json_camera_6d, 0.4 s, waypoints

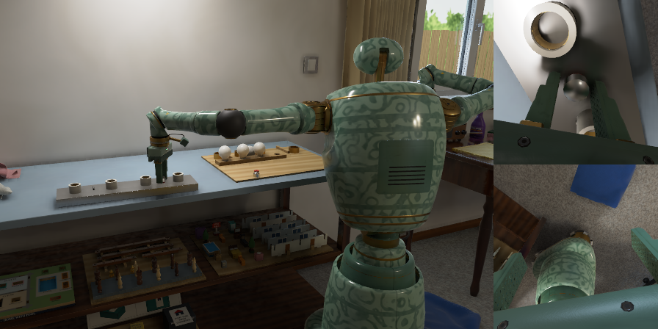R 779 -185 1905, -2 96 28, 98 7 -19, 110. L -301 48 1521, -1 96 28, -19 28 -94, 33. Base. Camera 522, 1 -96 -28
{"right": {"position": [0.779, -0.185, 1.905], "rotation": [0.206, -0.270, 0.941, 0.978, 0.074, -0.194], "gripper": 0.110}, "left": {"position": [-0.301, 0.048, 1.521], "rotation": [0.982, 0.062, -0.177, -0.187, 0.276, -0.943], "gripper": 0.033}, "base": [0.000, 0.000, 0.000]}

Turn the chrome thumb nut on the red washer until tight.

{"right": {"position": [0.779, -0.185, 1.906], "rotation": [0.207, -0.269, 0.941, 0.978, 0.073, -0.194], "gripper": 0.110}, "left": {"position": [-0.301, 0.048, 1.521], "rotation": [0.754, -0.178, 0.632, 0.657, 0.218, -0.722], "gripper": 0.033}, "base": [0.000, 0.000, 0.000]}
